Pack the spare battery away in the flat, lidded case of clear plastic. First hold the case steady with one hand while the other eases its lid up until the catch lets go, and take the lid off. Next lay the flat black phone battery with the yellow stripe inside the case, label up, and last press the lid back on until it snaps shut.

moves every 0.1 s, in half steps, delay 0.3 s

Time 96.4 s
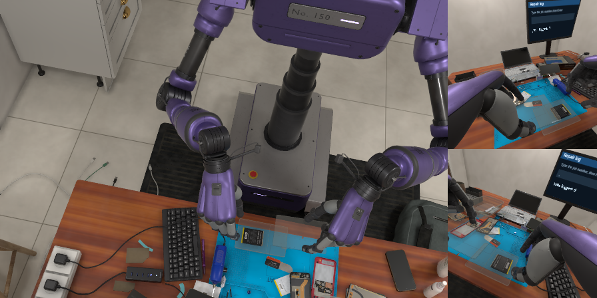C558 R535895416533594492482498402034t526540717i526624719m511576630r483571616l463569604e474892552 L596889406452587508517500598055t527474718i527363720m511421609r482426599l461426589e736876487

R448476512 L430550516
R464484509 L452556513
R477490505 L471550509
R488494504 L485538507
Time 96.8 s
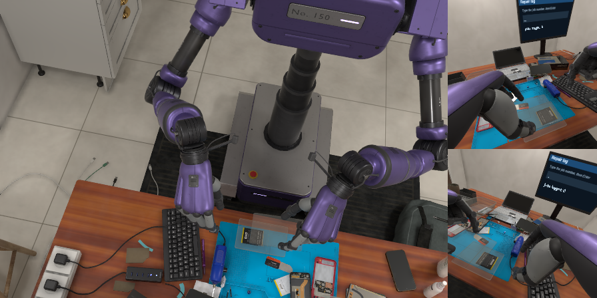C558 R519888419534594493482499402034t526540717i526624719m511576630r483571616l463569604e465889554 L578895409453588508517500599055t527474718i527363720m511421609r482426599l461426589e721880486

L489526505
L496514502
hold
hold
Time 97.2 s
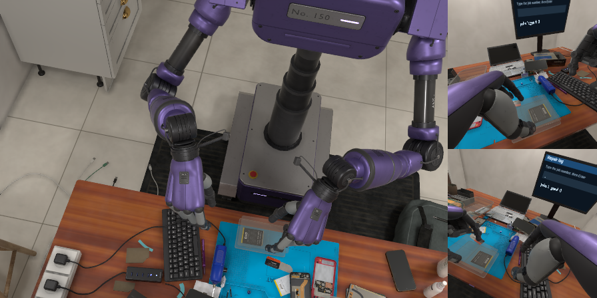C558 R514885420534594493482499402034t526540717i526624719m511576630r483571616l463569604e463887554 L571905410452588507517501599055t527474718i527363720m511421609r482426599l461426589e718884489

hold
L502512501501500506500e505502503
L503526500502500511500e512510514
L503528500
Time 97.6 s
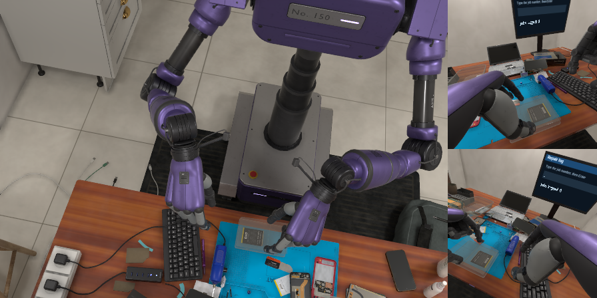C558 R514886420534594493482499402034t526540717i526624719m511576630r483571616l463569604e463887554 L571906410452587507517501599055t527474718i527363720m511421609r482426599l461426589e718884489

L502522501
L500514503
L500512503
L503510502
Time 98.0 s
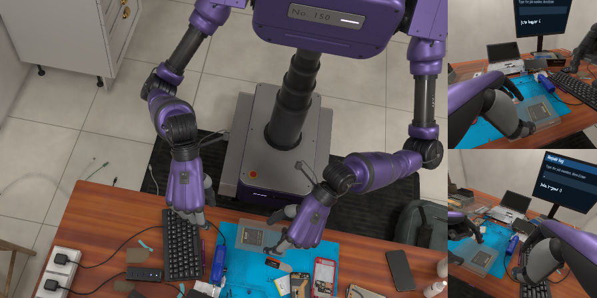C558 R514886420534594493482499402034t526540717i526624719m511576630r483571616l463569604e463887554 L571910410447585508517501599055t527474718i527363720m511421609r482426599l461426589e720887492

L502510504
L500512503
L500518503
L500524503
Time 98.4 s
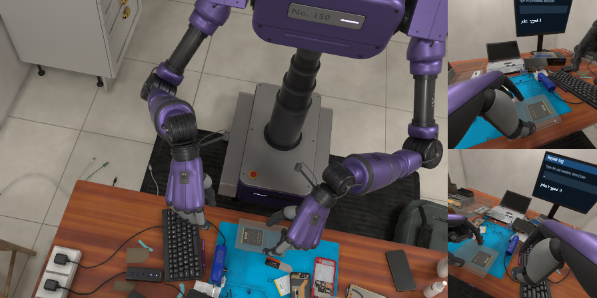C558 R514886420534594493482499402034t526540717i526624719m511576630r483571616l463569604e463887554 L571912410447585508517501599055t527474718i527363720m511421609r482426599l461426589e721888493

L500530503
L499536504
L499538504
L499538504
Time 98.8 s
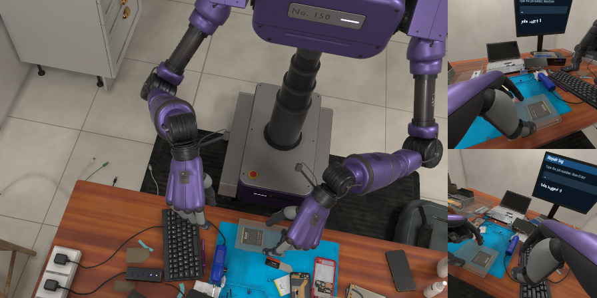C558 R514885420534594493482499402034t526540717i526624719m511576630r483571616l463569604e463887554 L571913410447584508517502599055t529474718i527364720m511421609r482426599l461426589e721888494

L499536504
L498524506
L498508506
L500500507
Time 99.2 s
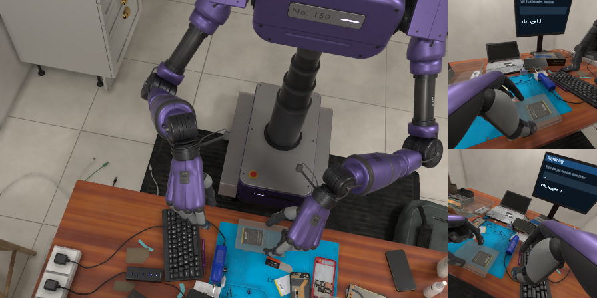C558 R514885421534594493482499402034t526540717i526624719m511576630r483571616l463569604e463887554 L571913410446584508517502598056t531474718i528364720m511421609r482426599l461426589e721888494

L501496506
L500496503
hold
hold
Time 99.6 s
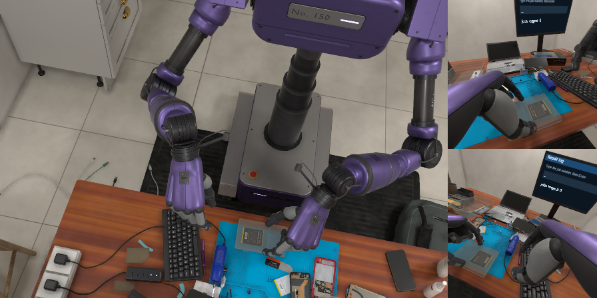C558 R514886420534594493482499402034t526540717i526624719m511576630r483571616l463569604e463887554 L571913410447585507516502599055t529474718i527364720m511421609r482426599l461426589e721888494

L500500503
L500502503
L500510503
L500520503
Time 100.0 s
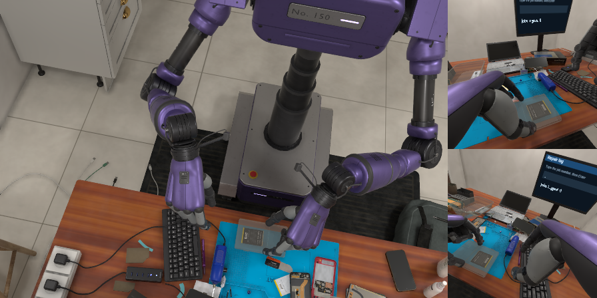C558 R514886420534594493482499402034t526540717i526624719m511576630r483571616l463569604e463887554 L571913410447585508516501599056t529474718i527364720m511421609r482426599l461426589e720888494

L500528503e497502500
L500536503e496504502
L500542503e494508505
L500546503e493510507
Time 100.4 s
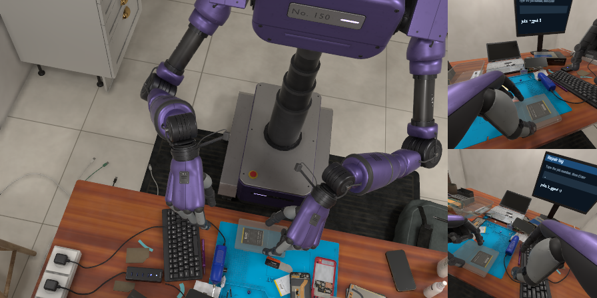C558 R514885420534594493482499402034t526540717i526624719m511576630r483571616l463569604e463887554 L571913410447584507517502599056t529474718i527364720m511421609r482426599l461426589e721888494

L499546504e490510508
L498544506e488508506
L498528506e487504501
L498512506e486500495
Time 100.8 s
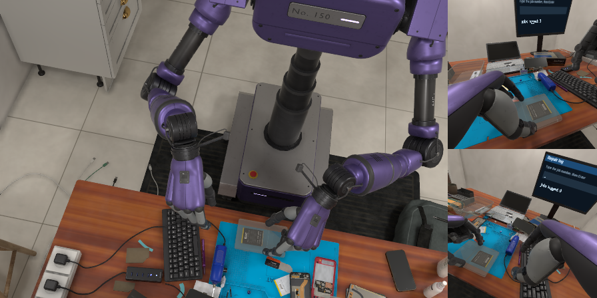C558 R514885421534594493482499402034t526540717i526624719m511576630r483571616l463569604e463887554 L571913410446584507517502598056t531475718i528365719m511421609r482426599l461426589e722888494

L498502503e486496492
L499496504e487494494
L499496504e490494493
L500496503
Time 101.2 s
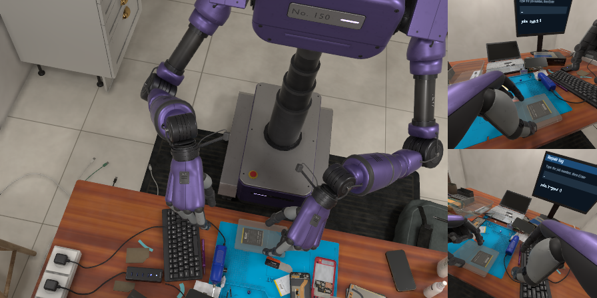C558 R514886420534594493482499402034t526540717i526624719m511576630r483571616l463569604e463887554 L571913410447584508517502599056t530475718i528365719m511421609r482426599l461426589e721888493

hold
hold
hold
R526510498500500497500t500495500i500504500 Lt501453490i504545489r500499499
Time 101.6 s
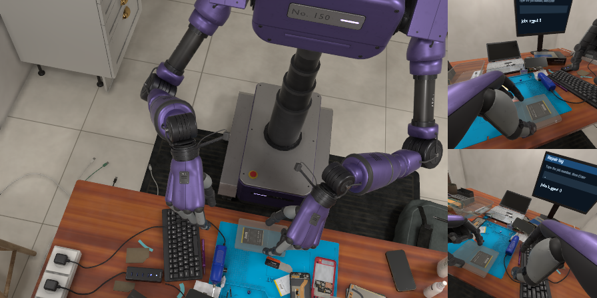C558 R514885420534594493482499402034t526540717i526624719m511576630r483571616l463569604e463887554 L571913410447585507516502599056t529475718i527365719m511421609r482426599l461426589e721888493

R548520495498500496500t500487500i500513500 Lt500465494i503532494m500501505r500500503l501501502
R560528491498500496500t500481500i500518500 Lt499491498i501506499m500503512r500503511l502505506
R557524491498500496500 L502498501t498509499i500488500m500501512r500503509l501503509
R556522493498500496500 L500476503t499512500i499485500m500502514r500503513l501503512
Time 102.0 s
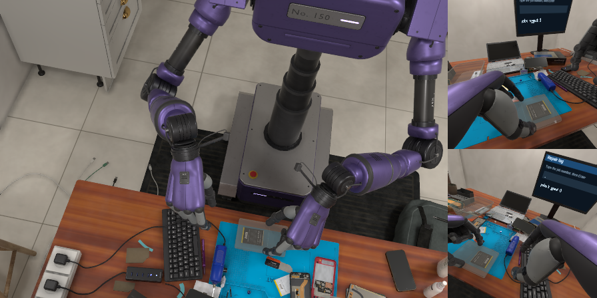C558 R518887420535593493482500402038t526537717i526627719m511576630r483571616l463569604e466889554 L571912410447585508517501599056t528475718i527365719m511421610r482425598l461426589e721888493

R556522493498500496500 L505450503t499515500i499484500m500500510
R559522493499500494500 L522432503500500497500t500506500i500494500r500502505l501502505
R556524493499500494500 L541428507500502493500i500501500r500500502l501500502
R556524493498500496500 L557430509500502490500i500502500e528456464
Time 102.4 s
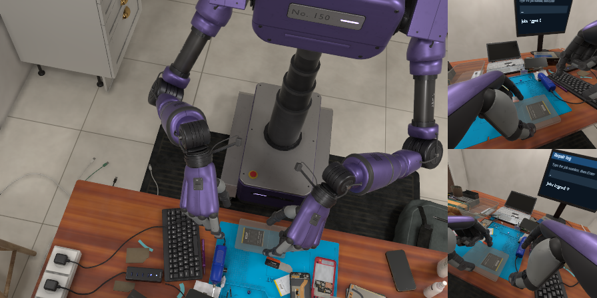C558 R530892417538592493483499402063t526521717i526643719m511576630r483571616l463569604e473893552 L571909410447584507516502599069t526483718i526352720m511424626r483430612l462431601e721886492

R556522493496500495500 L567434508499504487500t500499500
R559522493496500495500 L572438509499506487500
R556526493496500495500 L570442508501506488500
R552532492498500496500 L557452506502504490500
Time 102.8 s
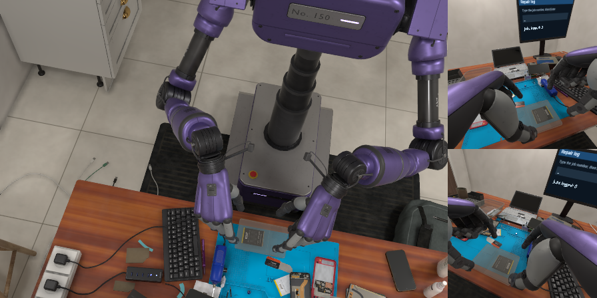C558 R543897415541591493483500401064t526520717i526643719m511576630r483571616l463569604e481896551 L581894411451587505515503599073t526487718i526350720m511424630r483430616l463431605e728879487

R543540494498500496500 L543464506504504491500
R531550497 L528476505503504492500
R516554499 L522484503502502494500
R506542502498502499500
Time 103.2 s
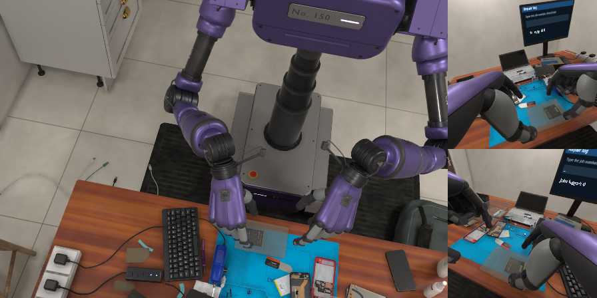C558 R555903413544590493484500401064t526520717i526643719m511576630r483571616l463569604e488899551 L595882412457590505517503599073t526486718i526350720m511424630r483430616l463431605e735873483

R500524503 L502498504
R498512503
R500510503
hold
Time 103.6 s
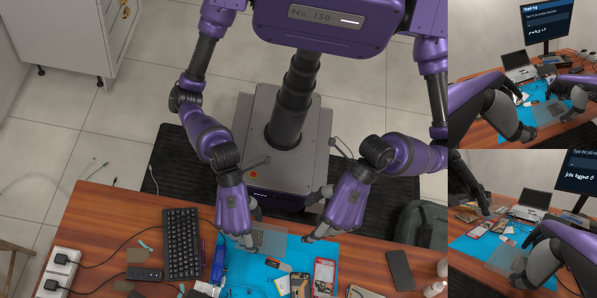C558 R559912413545589492484500401064t526520717i526643719m511576630r483571616l463569604e490902555 L599879413459591506518501598073t526486718i526350720m511424630r483430616l463431605e737871482

hold
hold
Rt500511500i500491500
Rt500515500i500488500
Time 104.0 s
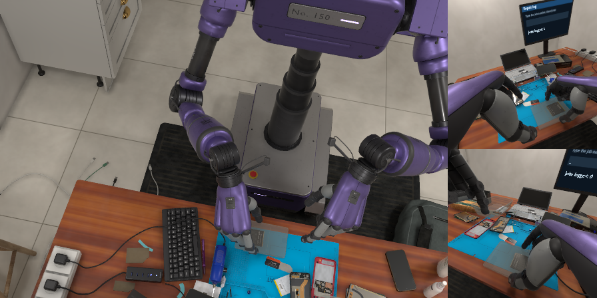C558 R559913413545589491483499401064t526520717i526643719m511576630r483571616l463569604e490903556 L599879413460591506518501598073t526486718i526350720m511424630r483430616l463431605e737870482

Ri500488500
Rt499503500i499500500
Rt500514498i501485498m500500497r500500498l500500498
R499508502t501529495i503470495m500499494r500500495l500500496
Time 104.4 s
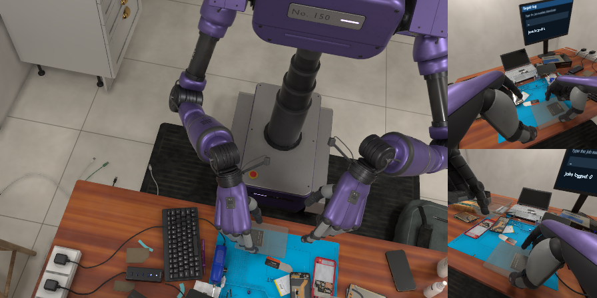C558 R559913413545589491483499401054t527527718i526638719m511576630r483571616l463569604e490903556 L599879413460591506518501598073t526486718i526350720m511424630r483430616l463431605e737870482

Rt503542491i505457491r500500495l501501495
Rm500500494r500500495l501501496
Rm500500494r500500495l501501496
Rm500500494r500501495l501501496
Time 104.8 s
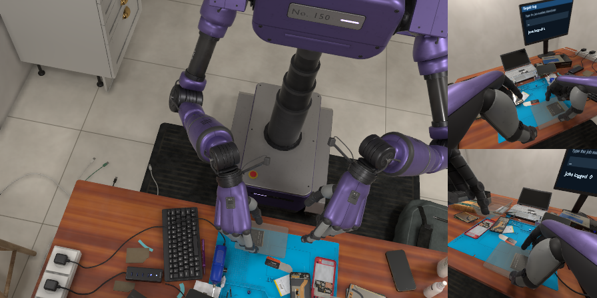C558 R559913413545589491483499401054t527527718i527638719m511576626r483570612l463569601e490903556 L599879413460591506518501598073t526486718i526350720m511424630r483430616l463431605e737870482

Rm500500495r500501495l501501496
Rm500500495r500501495l500501496
Rm500500495r499501495l500501496
Rm500501495r499501495l500501496
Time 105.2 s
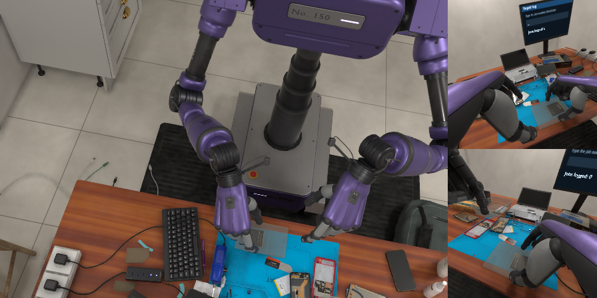C558 R558913413545589491483499401054t528527718i528638719m511576619r483571606l463570596e490903556 L599879413460591506518501598073t526486718i526350720m511424630r483430616l463431605e737870482

hold
Rm500502497r500502497l500501498
hold
hold
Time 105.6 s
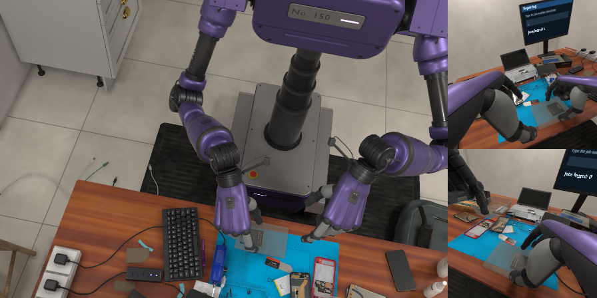C558 R558913413545589491483499401054t528527718i528638719m511577612r483572600l462572591e490903556 L599879413460591506518501598073t526486718i526350720m511424630r483430616l463431605e737870482

R502500501m500501499r499503499l500501499
R502494501
R502482501
R500470503
R500464503 L500498503
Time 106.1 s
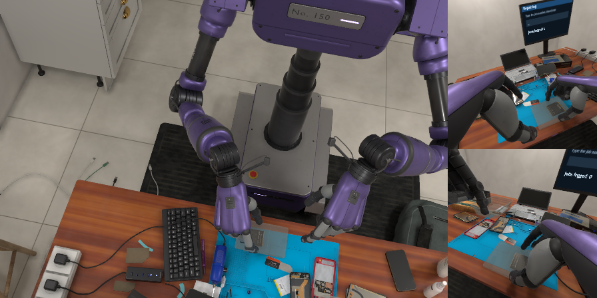C558 R558913413545589491483499401055t528527718i528638719m511579610r483574598l461573589e490903556 L599879413460591507518501598073t526486718i526350720m511424630r483430616l463431605e737871482

R500468503
R500482500
R500494500
hold
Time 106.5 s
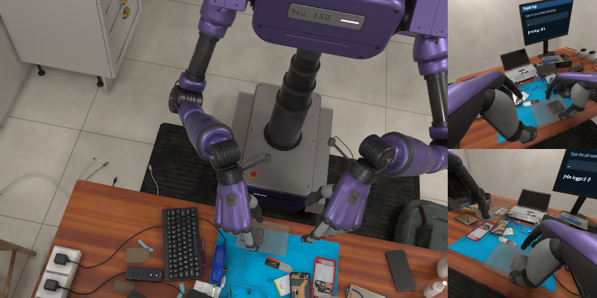C558 R559907413545589491483499401055t527527718i528638719m511579609r482575598l461574589e490901553 L599879413460591506518501598073t526486718i526350720m511424630r483430616l463431605e737870482

hold
R487478505498502499500
R468458507498506499500
R449438510500510500500
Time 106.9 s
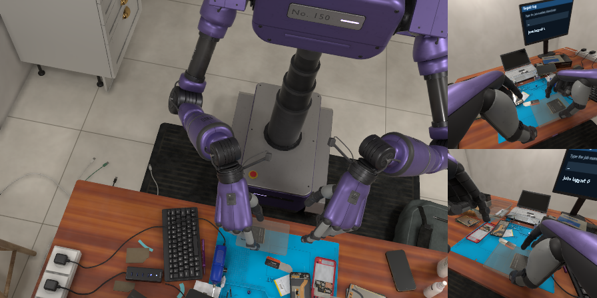C558 R559906413544589492483499401055t527527718i528638719m511579609r482575598l461574589e490900552 L599879413460591507518501598073t526486718i526350720m511424630r483430616l463431605e737870482

R435438513503512500500
R421452515503520500500
R410476520502526501500
R405494524502530501500
